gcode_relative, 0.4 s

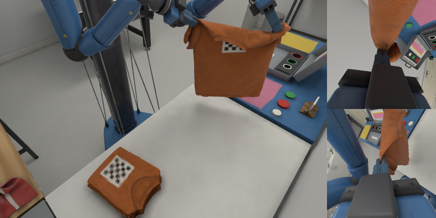R 333 129 411, 34 76 -55, 62 -62 -48, 4. L 579 291 414, 69 14 -71, -43 87 -24, 3. Base. Camera 761 -463 738, -47 47 -75, 72 70 0

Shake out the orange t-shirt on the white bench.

T1 G91 G1 X-7.2 Y5.7 Z0.2 A1.7 B1.7 C-0.2 S5.8
T2 G91 G1 X-2.1 Y0.0 Z0.7 A1.5 B0.4 C-1.2 S0.0
